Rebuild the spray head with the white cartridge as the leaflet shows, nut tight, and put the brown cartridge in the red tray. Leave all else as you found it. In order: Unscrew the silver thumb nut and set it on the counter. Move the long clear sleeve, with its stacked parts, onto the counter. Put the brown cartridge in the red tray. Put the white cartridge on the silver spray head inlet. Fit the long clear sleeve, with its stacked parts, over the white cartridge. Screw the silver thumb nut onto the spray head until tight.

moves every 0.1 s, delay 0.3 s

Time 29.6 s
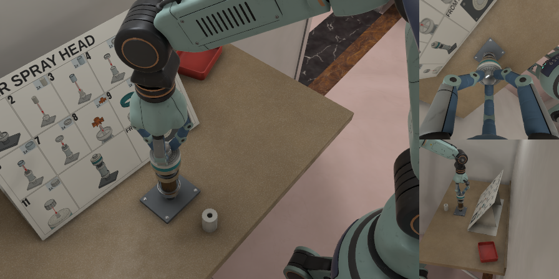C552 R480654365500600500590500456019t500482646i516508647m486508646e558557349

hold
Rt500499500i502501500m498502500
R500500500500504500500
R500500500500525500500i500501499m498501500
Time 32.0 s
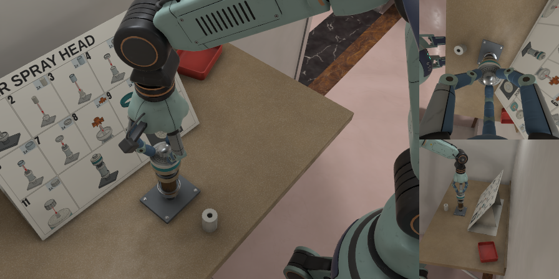C552 R480654365500600499451501587030t500477646i520511647m481511646e558557349

R500500500500559501500
R500500500500559500500
R500499500500560500500
R500499500500560500500
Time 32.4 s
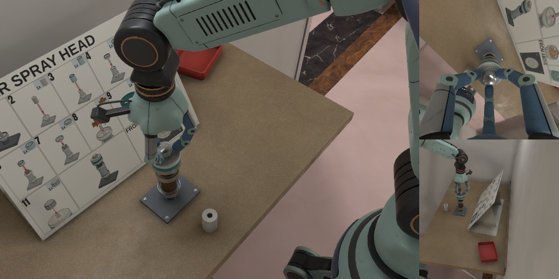C552 R480654365500600500536500593030t500477646i520511647m481511646e558557349

R500500500500556500500t500505500i495497500m504498500
R500500500501543500500
R500500500501525500500t500505500i495497500m504498500
R500500500500507500500t500505500i499500499m504498500
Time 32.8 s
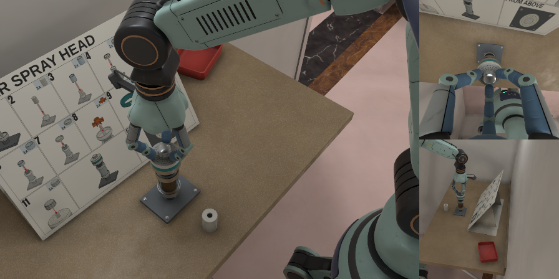C552 R480654365500600499595500530030t500477646i520511647m481511646e558557349

R500500500500492500500t500501500i497499499m500499500
R500500500500470500500t500505498i491496496m505496497
R500500500500450500500t500508496i486493494m510494495
R500500500500443500500t500509495i487491493m512495494
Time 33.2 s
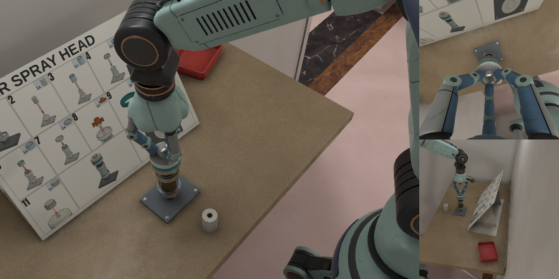C552 R480654365500600500600500501022t500482647i518509647m484510647e558557349

R500500499500442500500t500510495i487490492m514495493
R500500499500441499500t500510495i486489492m515494492
R500500500500440499500t500511495i485489491m515493492
R500500500499441500500
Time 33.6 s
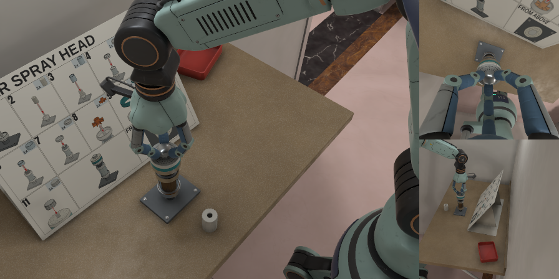C552 R480654366500600500574500567019t500483646i515510647m484508646e558557349

R500500499499441500500
R500500499500441500500
R500500499500440500500
R500500499500441499500t500510495i486488491m516494492
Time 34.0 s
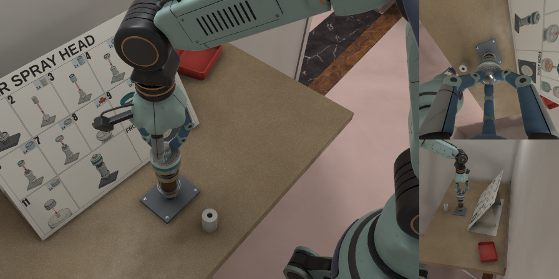C552 R480654366500600500493500600019t500483646i515509647m485508646e558557349

R500500499500440499500
R500500499499441500500
R500500499499441500500
R500500499500440500500
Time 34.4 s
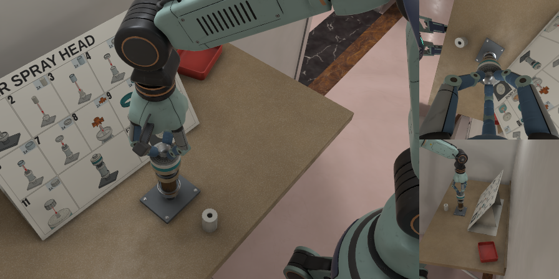C552 R480654366500600500418500557019t500483646i515509646m485508646e558557349

R500500499500442500500
R500500499500440499500
R500500499500440499500t500511495i487489492m516495492
R500500499500441500500
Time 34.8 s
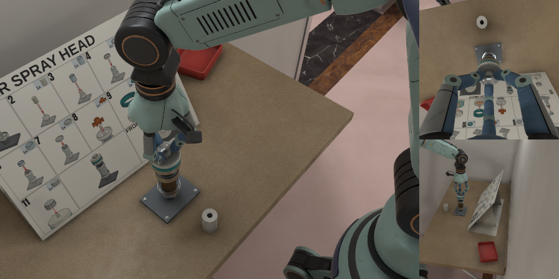C552 R480654366500600500404500472019t500483646i515508646m485508646e558557349

R501500499500442500500
R501500499500442500500
R501500499500441500500
R501500500500440500500
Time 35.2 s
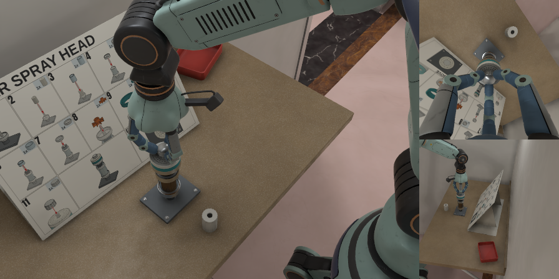C552 R480654366500600500462500407019t500482646i516508646m485508646e558557349

R501500500500441500500
R500500500500441500500i485492492m513494493
R500500500500446500500
R500500500500463500500
